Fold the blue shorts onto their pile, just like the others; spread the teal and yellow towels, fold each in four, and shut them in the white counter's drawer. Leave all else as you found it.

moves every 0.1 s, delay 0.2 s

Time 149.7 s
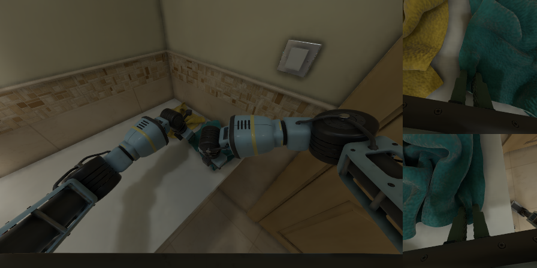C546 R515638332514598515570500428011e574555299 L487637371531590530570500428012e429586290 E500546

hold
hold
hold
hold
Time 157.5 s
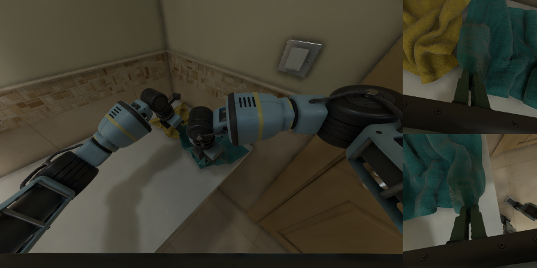C546 R508614324515598515570500428006e573542300 L476613366530591530570500428006e415581290 E500546

hold
hold
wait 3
R500493500501498499500 L497493498500498500500
R501484500502496498500 L495484495501496499500
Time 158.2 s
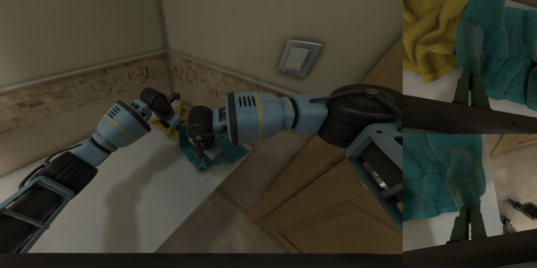C546 R508614324515598515569500428006e572542300 L476613366530591530570500428006e414581290 E500546

R502474501504494497500 L492474493502494498500
R504468502505493497500 L490469491502493498500
R505466503505492496500 L489466490502492499500e484489499
R506466503505492496500 L489466490501492499500
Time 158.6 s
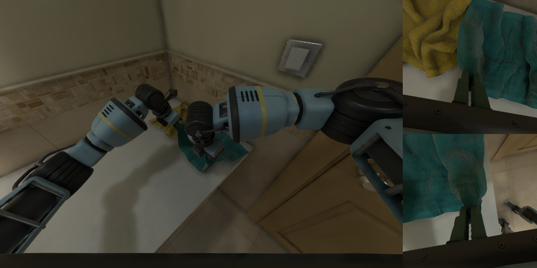C546 R508605324517596520574501433006e573535299 L473605363530590533574500433006e410580289 E500546

R506466504505492496500e503476495 L490467491501493498500
R507467505505492496500e504475494 L491468492502493498500
R508468506505492495500 L492468492502492498490
R508468506506492496500 L493468492502491499500
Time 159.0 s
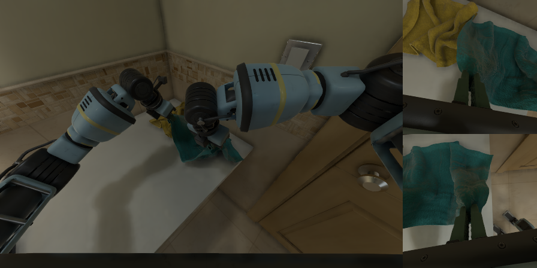C546 R511590326520594529582501443006e575525297 L468590359528588539582500442006e404575289 E500546

R508470507505490497500 L494470493502490499500
R509469509505488498500 L494469493503488499500
R510470511506488499500 L494470492503488499500
R512470512506488499500 L495470492503487499500
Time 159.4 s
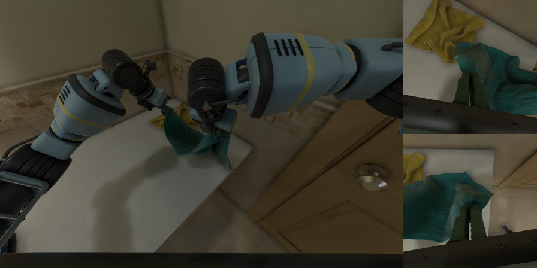C546 R515577329520590540589500455006e580518294 L465576356523586546589500455004e403570290 E500546

R514470513505488498500 L496470492503487499500e496478505
R515471515505488498500 L497471492503488500500e491469504
R516471517505488499500 L497471492503488499500e492466503
R518470518506488499500 L498471491503488499500e494465502
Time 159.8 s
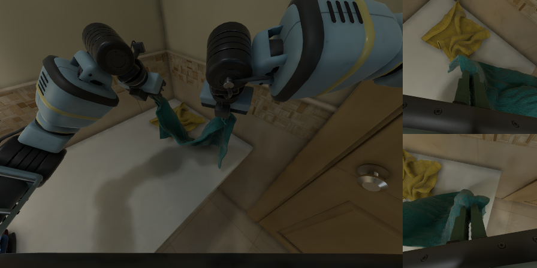C546 R520563334513586550596501472006e589513289 L463563352515583554596501472004e401561291 E500546

R519473519506488499500 L499472491503487499500e495464501
R519474519505488498500 L500473491503488499500e497464500
R516479516504490499500 L500478493502490499500e500472500
R511484512503493499500 L500484495502493500500e501481500
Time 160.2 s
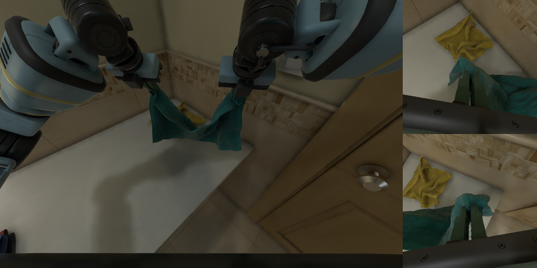C546 R528551342504581558600501491006e599511284 L462550348505580559600500491004e399545292 E500546

R506492507502496499500 L500493498501496500500
R501497502501499500500
hold
hold
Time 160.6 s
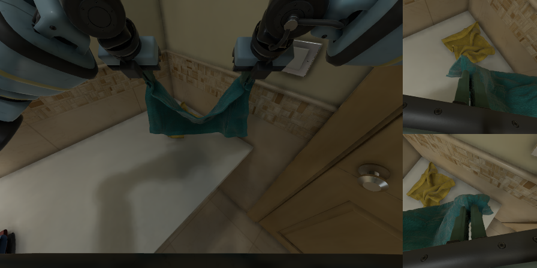C546 R532545346500579561600500500006e602511282 L462545346500579561600500500004e399540292 E500546

hold
hold
hold
hold
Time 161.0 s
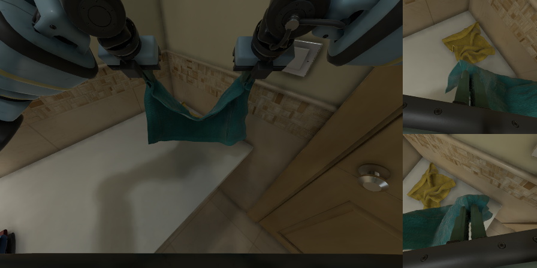C546 R532545346500579561600500500006e602511282 L462545346500579561600500500004e399540292 E500546

hold
hold
hold
hold
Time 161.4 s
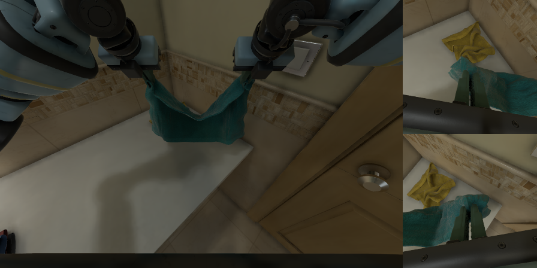C546 R532545346500579561600500500006e602511282 L462545346500579561600500500004e399540292 E500546

hold
hold
B500500502
B499499509
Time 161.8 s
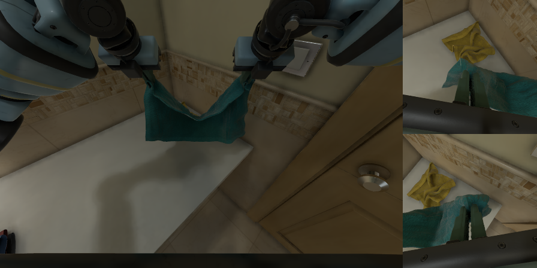C546 R532545346500579561600500500006e602511282 L462545346500579561600500500004e399540292 E500546

B498497519
B498495531
B497494542
L500500500 B496493552
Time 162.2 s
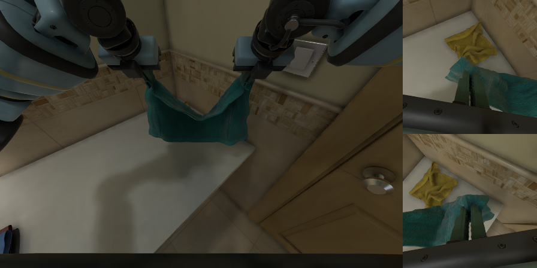C546 R532545346500579561600500500006e601511283 L462545346500579561600500500004e398540290 E500546

R500500500 B495491560
B495490566
B495489571
B495489575
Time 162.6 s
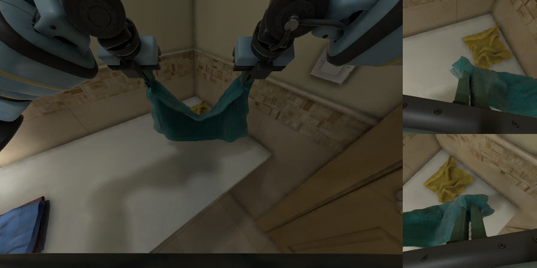C546 R532545346500579561600500500006e601511284 L462545346500579561600500500004e398540289 E500546

B495489577
B494489577
B494489575
B495490572
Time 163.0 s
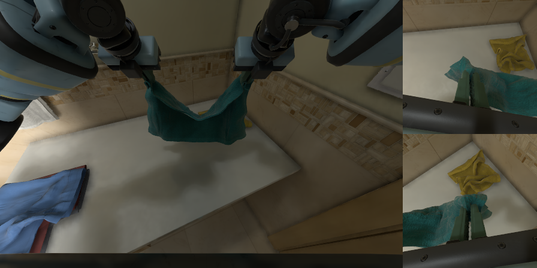C546 R532545346500579561600500500006e600511284 L462545346500579561600500500004e397540288 E500546

B496490566
B496491559
B496493550
B497494541
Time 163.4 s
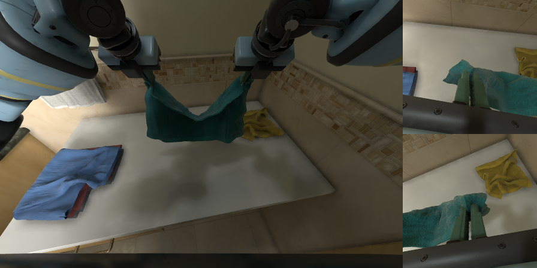C546 R532545346500579561600500500006e601511284 L462545346500579561600500500004e398540290 E500546

B497496531
B498497520
B499499509
hold
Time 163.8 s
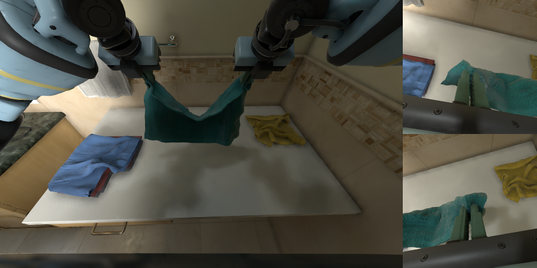C546 R532545346500579561600500500006e602511282 L462545346500579561600500500004e399540291 E500546

hold
hold
hold
hold
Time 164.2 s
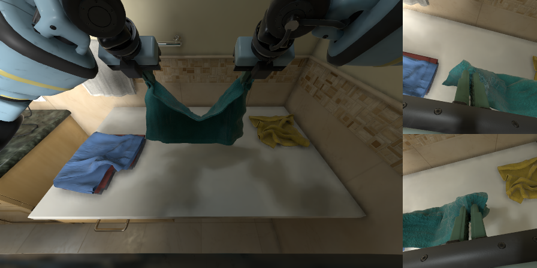C546 R532545346500579561600500500006e602511282 L462545346500579561600500500004e399540292 E500546

hold
hold
hold
hold
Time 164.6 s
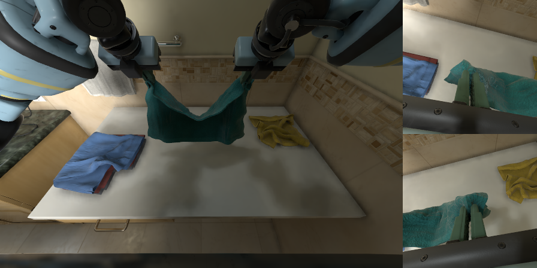C546 R532545346500579561600500500006e602511282 L462545346500579561600500500004e399540292 E500546

hold
hold
hold
hold
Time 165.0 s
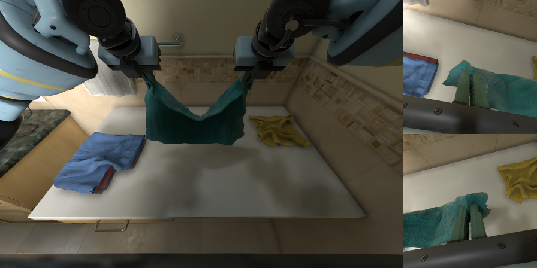C546 R532545346500579561600500500006e602511282 L462545346500579561600500500004e399540292 E500546

hold
hold
hold
hold
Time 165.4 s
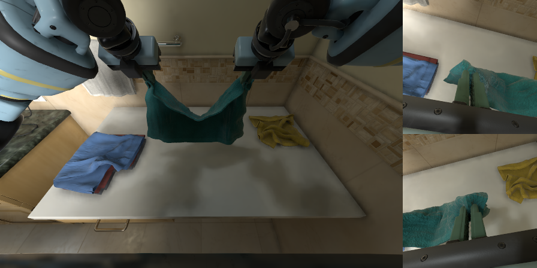C546 R532545346500579561600500500006e602511282 L462545346500579561600500500004e399540292 E500546

hold
hold
hold
hold
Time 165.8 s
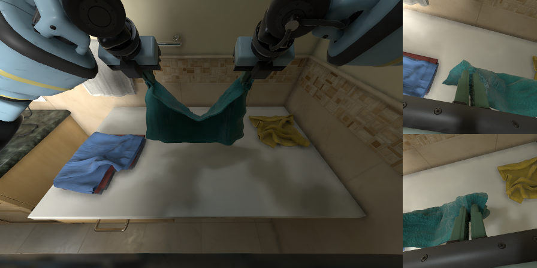C546 R532545346500579561600500500006e602511282 L462545346500579561600500500004e399540292 E500546

hold
hold
hold
hold
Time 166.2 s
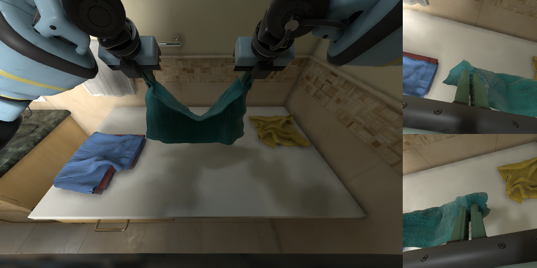C546 R532545346500579561600500500006e602511282 L462545346500579561600500500004e399540292 E500546

hold
hold
hold
hold
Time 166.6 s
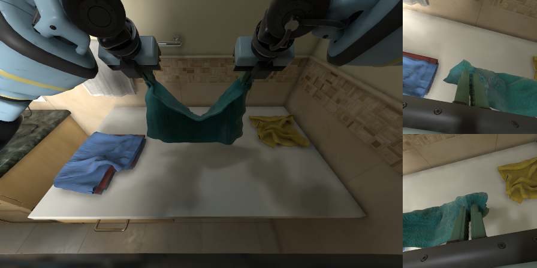C546 R532545346500579561600500500006e602511282 L462545346500579561600500500004e399540292 E500546

hold
hold
hold
hold
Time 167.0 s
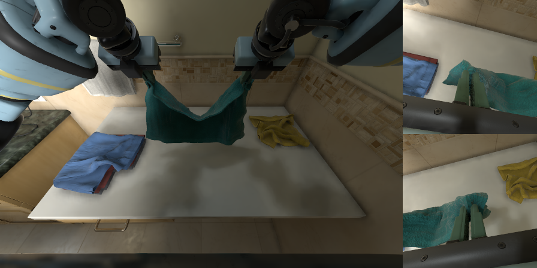C546 R532545346500579561600500500006e602511282 L462545346500579561600500500004e399540292 E500546

hold
hold
hold
hold
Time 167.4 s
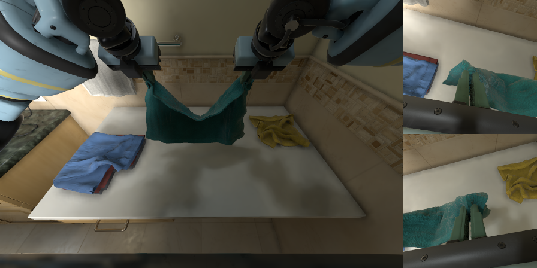C546 R532545346500579561600500500006e602511282 L462545346500579561600500500004e399540292 E500546

hold
hold
R500500501 L500500501
R502501505501500500500 L499502505501500500500
R505504510502500500500 L498503510502500500500e496498498
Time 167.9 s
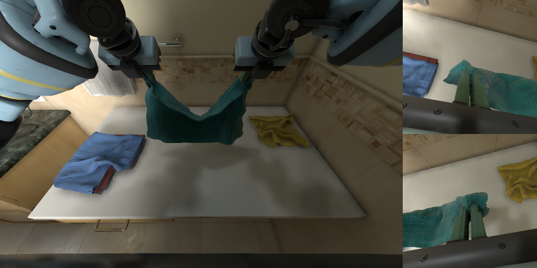C546 R532545346500579561600500500006e602511282 L462545346500579561600500500004e399540292 E500546

R508506516503500500500 L497505515503499500500e495494497
R510507520504500500500 L497506519504499500500e497496498
R510507522504500500500 L496507522504500500500
R510507523504499500500 L496508522504500500500
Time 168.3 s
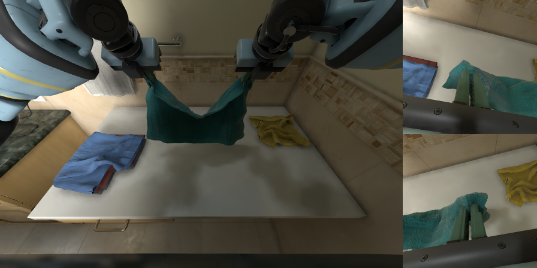C546 R535547351500577564600500500006e603514282 L462546351500577564600500500004e398539291 E500546

R510507523504499500500 L496508522504499500500
R511507522504500500500 L497508522505500501500
R511507522504500500500 L497507522505500500500
R510507522504500500500 L496507521504499500500
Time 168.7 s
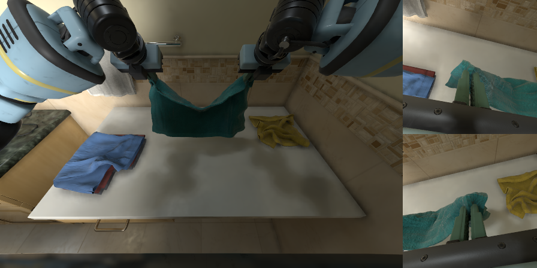C546 R539550361500573568600500500006e605518283 L460550361500573568600500500004e398542291 E500546

R510507522505500500500 L496507521504499500500
R511507522505500500500 L496507522504500500500
R511507522504500501500 L496508521504500500500
R510507521504500501500 L496507520504500500500
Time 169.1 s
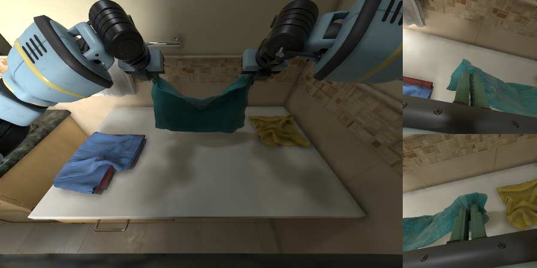C546 R544553371500568573600500500006e605522285 L459553371500569573600500501004e400545292 E500546

R508506518 L497505517504500500500
R505504512502499500500 L498504512503499500500
R502501506 L499502506
R502500502501500500500
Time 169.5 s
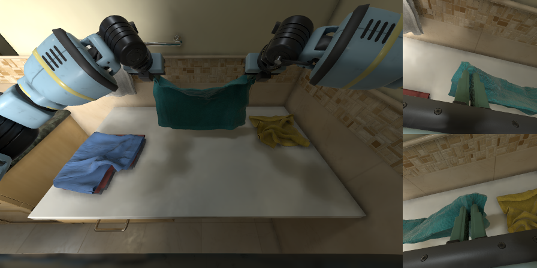C546 R548556380499565576600500501006e605525286 L457556379500565576600500500004e401547293 E500546

hold
R500500499
hold
hold
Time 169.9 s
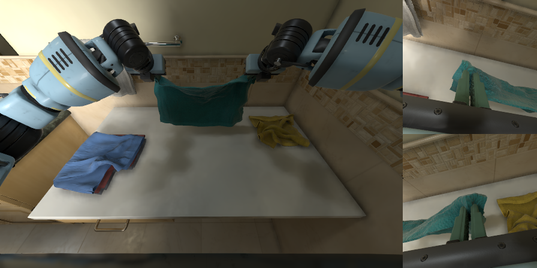C546 R549557381499564577600500501006e605526286 L457556380499564577600500501004e401547293 E500546

hold
hold
hold
hold
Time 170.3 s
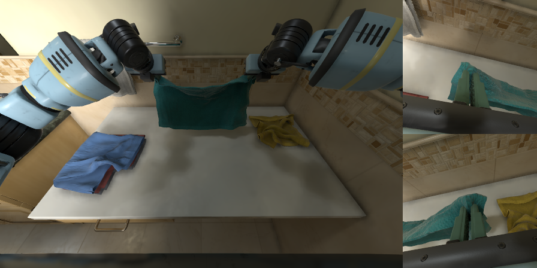C546 R549556381499564577600500501006e605525286 L457556380499564577600500501004e401547293 E500546

hold
hold
hold
hold
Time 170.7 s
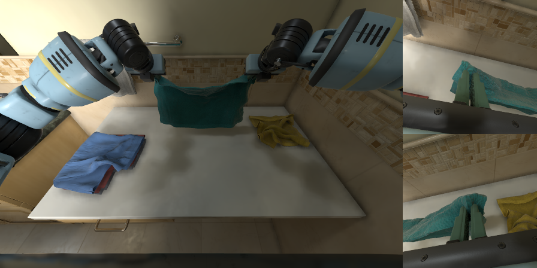C546 R549556381499564577600500501006e605525286 L457556380499564577600500501004e401547293 E500546

hold
hold
B498504500
B496512501
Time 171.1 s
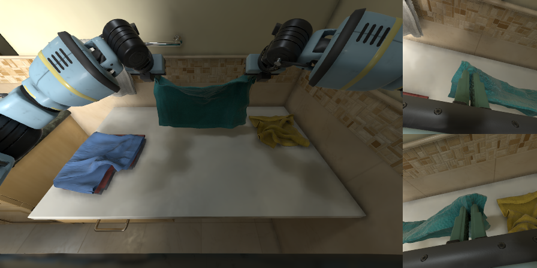C546 R549556381499564577600500501006e605525286 L457556380499564577600500501004e401547293 E500546

B493520501
L496500499 B491526502
B489530502
B489530502
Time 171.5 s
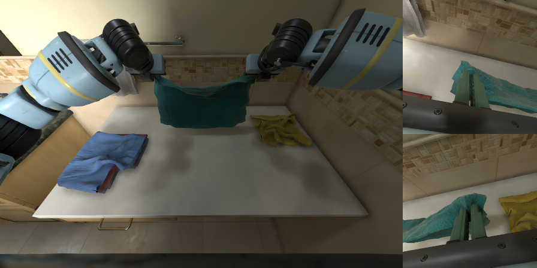C546 R549557381499564577600501501006e603525285 L457556380499564577600500501004e399547292 E500546

B490529501
B491525501
B493519501
B496511501
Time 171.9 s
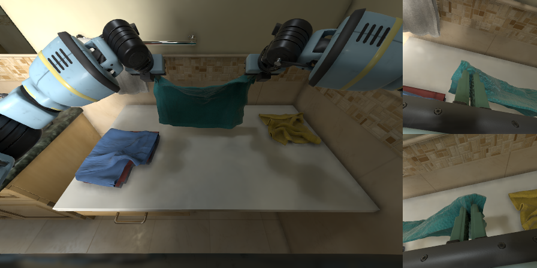C546 R549556381499564577600500501006e604525285 L457556380499564577600500501004e400547293 E500546

hold
L503500501500500501500
hold
hold
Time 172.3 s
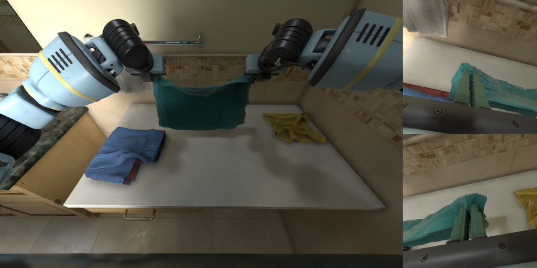C546 R549556381499564577600500501006e606525286 L457556380499564577600500501004e401547293 E500546

hold
hold
hold
hold
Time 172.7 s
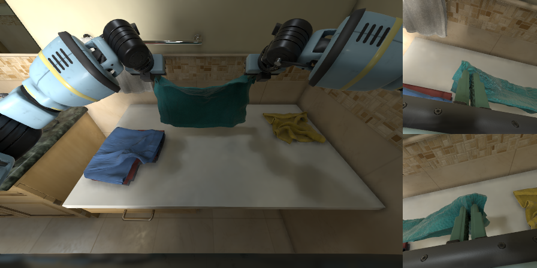C546 R549556381499564577600500501006e605525286 L457556380499564577600500501004e401547293 E500546

hold
hold
R509500504 L508500504
R519501508 L517501508
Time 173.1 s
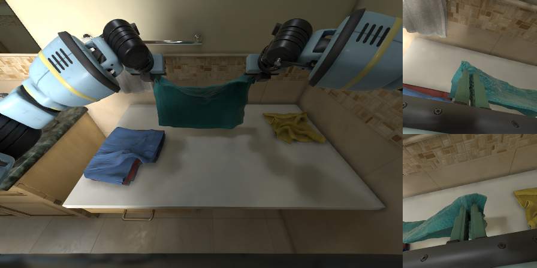C546 R549556381499564577600500501006e605525286 L457556380499564577600500501004e401547293 E500546

R530503510 L526502511
R535504511 L530504512
R534506510500501500500 L530506510
R529507507 L525508508500501500500
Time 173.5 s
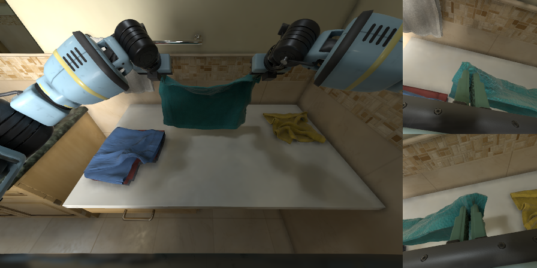C546 R558557384499564576600500501006e610528283 L465557384499564577600500501004e411547297 E500546

R523508505 L519510505
R517510503 L514511503
R510514500 L508513500
R505517497499500500500 L502516498499500500500e497505499
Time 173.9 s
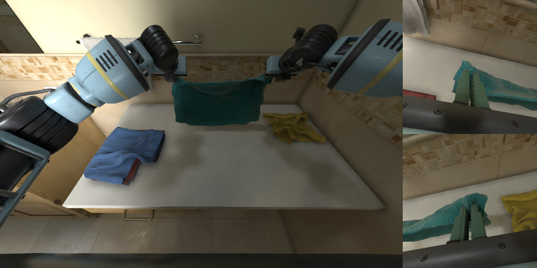C546 R570561387500564576600500500006e614531281 L476561387500564576600500500004e419548299 E500546

R502523494 L499523494
R501528490498501500500 L498528490498500500500
R501529488498501500500e506506496 L499530488498500500500
R500527487497500500500 L499527487498500500500
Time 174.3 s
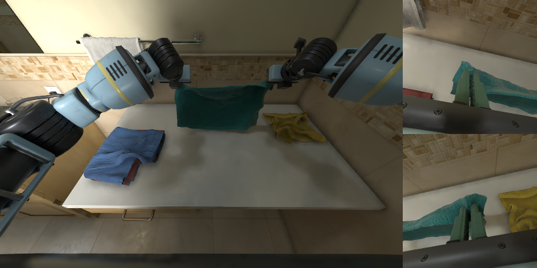C546 R572569385500566576600500500006e616534280 L477569385500565576600500499004e417553298 E500546

R501526485497500500500 L499526485497500500500
R501525483497500500500 L500525484496499500500
R500523483497500500500 L500523483497499500500
R500523481496500500500 L499522482497500500500
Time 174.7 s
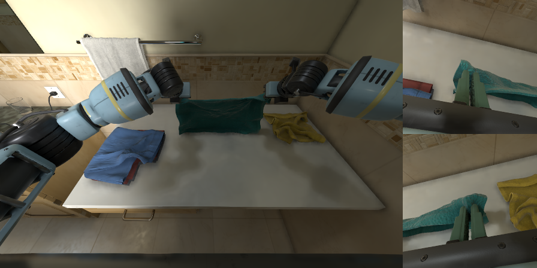C546 R572582379500569573600500499006e619538277 L476581379501568573600500499004e414559296 E500546

R500522480497500500500 L499522480497500500500e491509495
R501521479497500500500 L499521479496500500500e491508495
R501520478497500500500 L500521478496500500500e492509495
R500521477496500500500 L500521478497500500500
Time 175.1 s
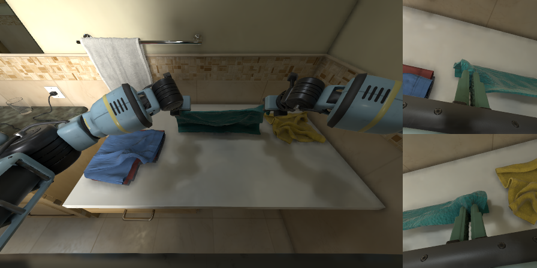C546 R572592370500572570600500499006e623541274 L476591371500572570600500499004e410564294 E500546

R500521477496500500500 L500520477497499500500
R500520477497500500500 L500520476496499500500
R500519476497500500500 L500520476497500500500
R501519476497499500500 L499519477497500500500
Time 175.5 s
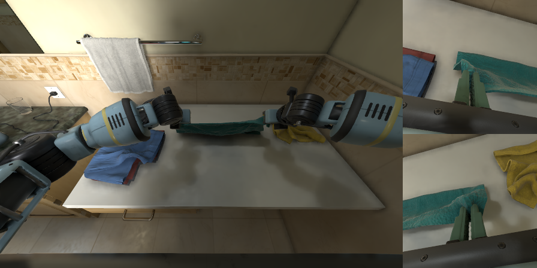C546 R573601360500575566600500499006e626544270 L476600360500575566600500500004e407569292 E500546

R500519477497500500500 L499520477496500500500
R500519477496500500500 L500519478496500500500e495507496
R500519477496500500500 L500519478496500501500e496506496
R501519477496500499500 L500519477496499501500e496508495
